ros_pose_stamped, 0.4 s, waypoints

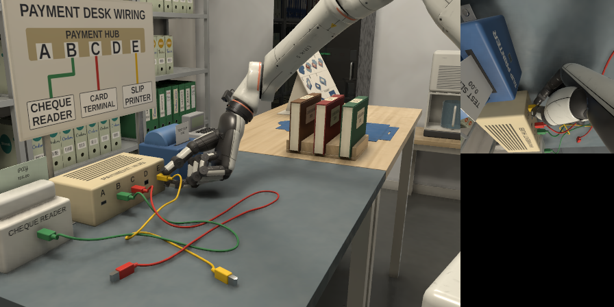R 768 115 917, 46 86 -22, -25 -11 -96, 0, tips 18 66 175, 21 93 178, 10 64 89, -14 61 79, -31 59 72. Base. Camera 21 728 1223, 65 -71 -27, -74 -68 0
pose: {position: {x: 0.7679, y: 0.1153, z: 0.9166}, orientation: {x: -0.739, y: 0.253, z: -0.097, w: 0.617}}
gripper: {position: 0.0000}
thumb: {thumb_x: 0.0183, thumb_y: 0.0665, thumb_z: 0.1752}
index: {index_x: 0.0211, index_y: 0.0926, index_z: 0.1784}
middle: {middle_x: 0.0095, middle_y: 0.0644, middle_z: 0.0890}
ring: {ring_x: -0.0140, ring_y: 0.0612, ring_z: 0.0793}
little: {little_x: -0.0310, little_y: 0.0593, little_z: 0.0719}
base: {forward: 0.0000, left: 0.0000, turn_left: 0.000}

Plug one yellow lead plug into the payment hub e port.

pose: {position: {x: 0.7645, y: 0.1156, z: 0.9162}, orientation: {x: -0.738, y: 0.251, z: -0.099, w: 0.618}}
thumb: {thumb_x: 0.0246, thumb_y: 0.0964, thumb_z: 0.1613}
index: {index_x: 0.0272, index_y: 0.0577, index_z: 0.1654}
middle: {middle_x: 0.0095, middle_y: 0.0644, middle_z: 0.0891}
ring: {ring_x: -0.0142, ring_y: 0.0616, ring_z: 0.0790}
little: {little_x: -0.0305, little_y: 0.0592, little_z: 0.0719}
base: {forward: 0.0004, left: 0.0001, turn_left: 0.000}
